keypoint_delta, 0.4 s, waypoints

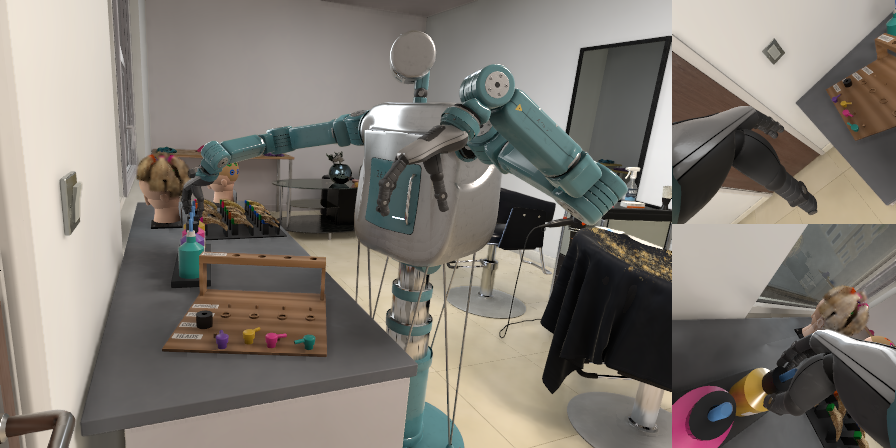R -449 331 1413, 0 100 1, -75 -1 66, 45, tips 15 17 125, 24 77 125, 6 77 125. L 139 138 723, 0 100 0, 93 0 36, 96, tips 15 12 123, 21 -106 124, 4 -106 125. Base. Camera 476, 1 24 97, 100 -6 0

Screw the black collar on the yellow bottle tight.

R500500500512499549489500450t501500500i500499500m500500500 L500500500499500502501499499 B500500500
